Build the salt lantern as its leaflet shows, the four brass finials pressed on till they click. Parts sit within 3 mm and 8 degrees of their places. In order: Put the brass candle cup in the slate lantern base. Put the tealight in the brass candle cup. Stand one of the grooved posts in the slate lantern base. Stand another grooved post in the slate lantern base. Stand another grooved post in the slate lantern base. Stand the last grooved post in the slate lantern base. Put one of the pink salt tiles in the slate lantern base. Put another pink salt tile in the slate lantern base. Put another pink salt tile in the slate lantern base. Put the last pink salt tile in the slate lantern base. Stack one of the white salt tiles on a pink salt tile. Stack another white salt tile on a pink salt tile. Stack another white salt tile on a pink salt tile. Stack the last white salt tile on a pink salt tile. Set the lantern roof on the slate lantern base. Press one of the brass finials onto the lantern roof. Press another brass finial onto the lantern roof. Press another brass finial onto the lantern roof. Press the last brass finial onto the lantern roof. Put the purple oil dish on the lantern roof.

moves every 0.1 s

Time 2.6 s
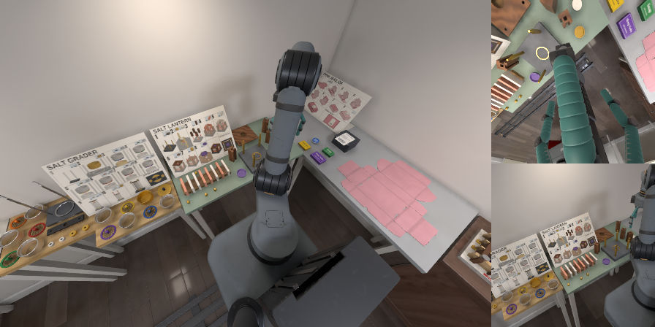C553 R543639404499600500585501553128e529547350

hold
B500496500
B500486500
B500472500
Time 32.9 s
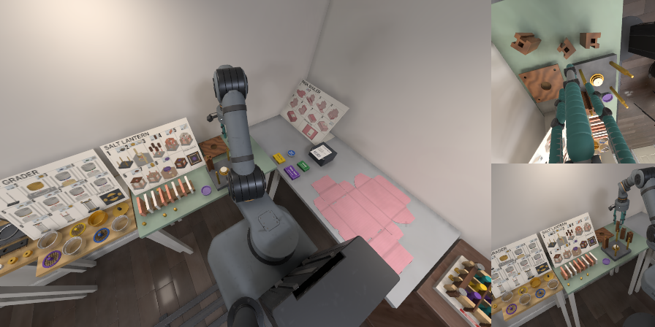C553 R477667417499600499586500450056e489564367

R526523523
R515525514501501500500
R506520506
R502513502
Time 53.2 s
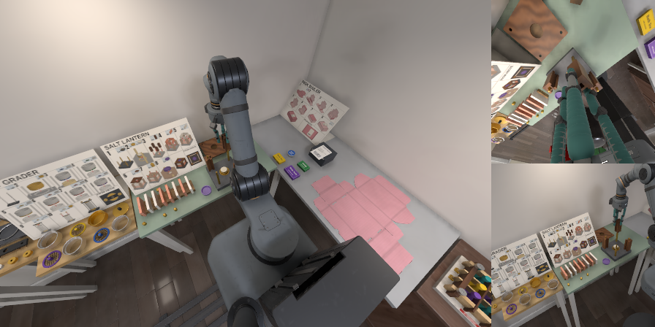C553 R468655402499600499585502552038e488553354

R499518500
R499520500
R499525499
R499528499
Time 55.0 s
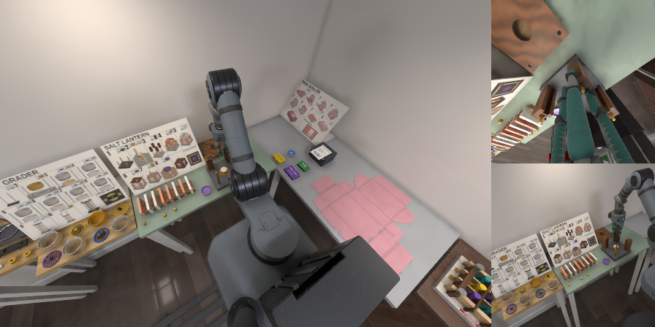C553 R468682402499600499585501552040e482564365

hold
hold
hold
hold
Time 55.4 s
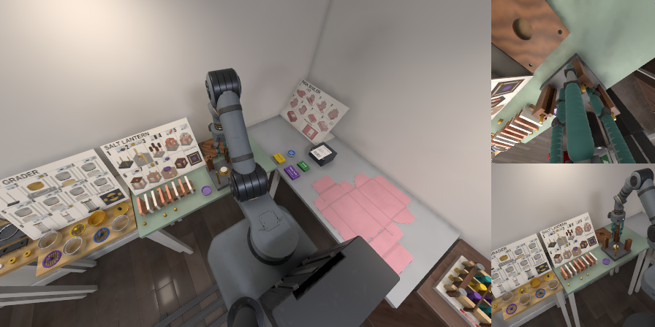C553 R468682402499600499585501552053e482564365

R501497500
R501491500
R501483500
R501476502
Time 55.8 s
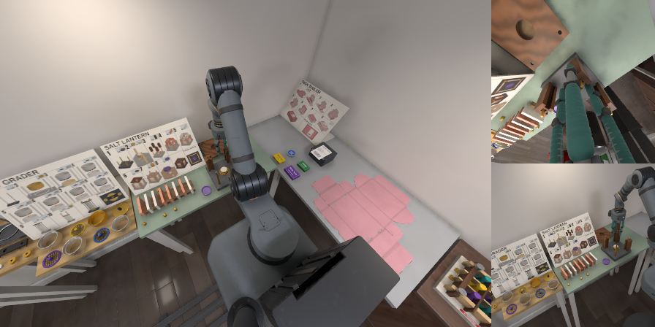C553 R468676402499600500585501552053e483562364

R505475508500499500500
R510482518500499501500
R517490531500498501508
R525496544501496501500
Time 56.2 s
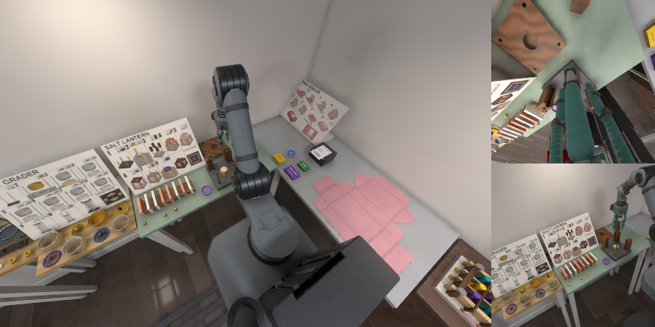C553 R473669412498600500584502555057e488561365

R529500552501495502500
R530504554501495502500
R528507552502495502500
R525509547503495502500
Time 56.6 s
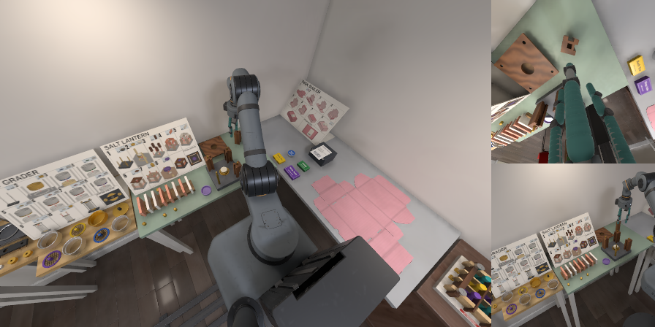C553 R485671434495600500579504561061e498573378

R520511540
R515512532502498501500
R510512522
R505510512
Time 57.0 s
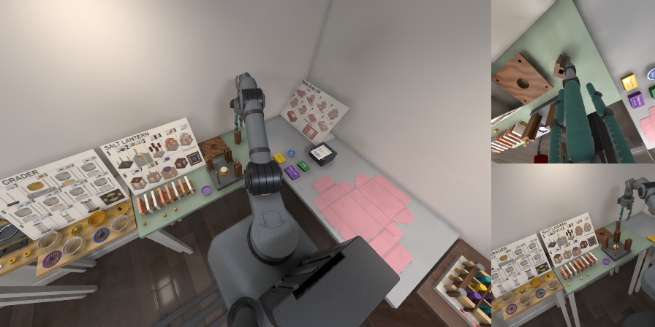C553 R491676446494600501577504563061e503589387

R501506506501499500500
hold
R500501501
hold
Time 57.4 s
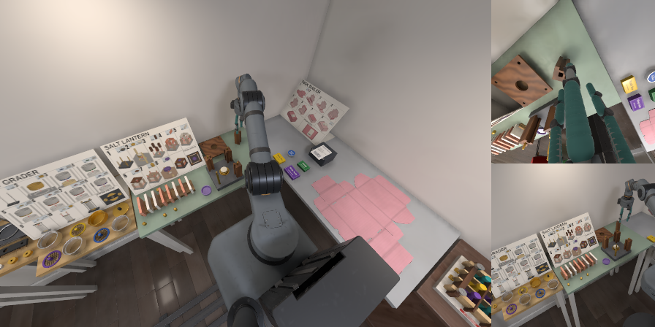C553 R491678447494600502577504564061e504592388

hold
hold
hold
R499503501500501501500
R498507501
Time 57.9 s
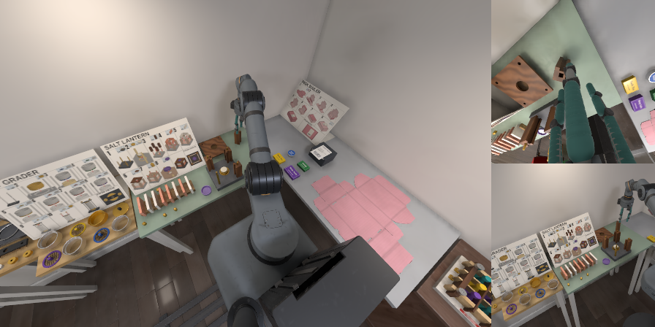C553 R491678447493600502577504563061e504592388

R499512501
R498515501501500501500
R498517501
R498518500
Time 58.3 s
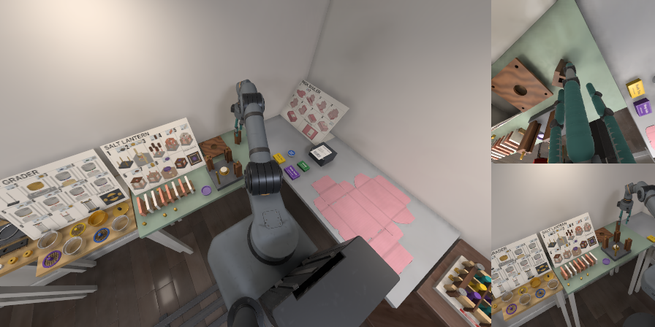C553 R490685447492600503577504563061e504594389

R499516501
R499512501
R499508501
R500505500
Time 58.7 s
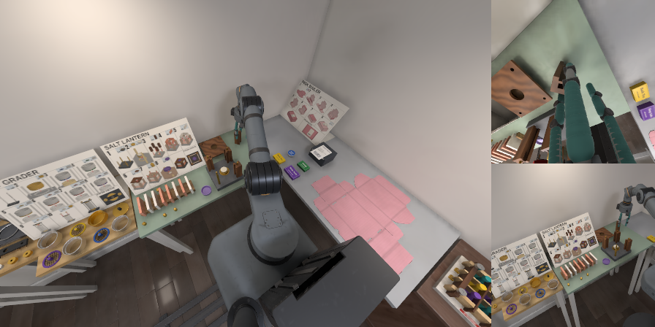C553 R490690447492600503577504563061e503598389

hold
hold
R500500500
R500500500500500500473
hold
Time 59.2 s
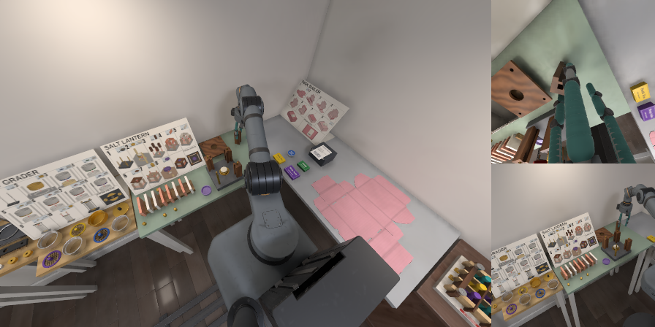C553 R490690447492600503577504563059e503598389

hold
hold
hold
hold
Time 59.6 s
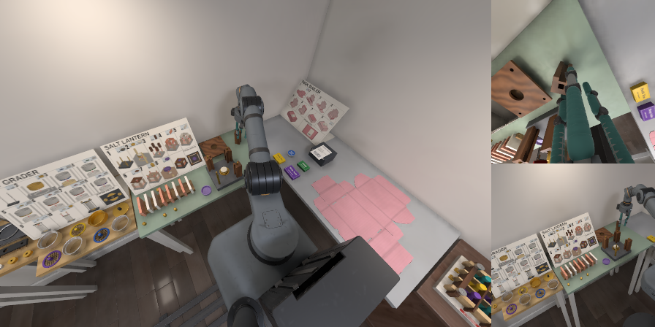C553 R490690447492600503577504563043e503598389

hold
hold
hold
hold
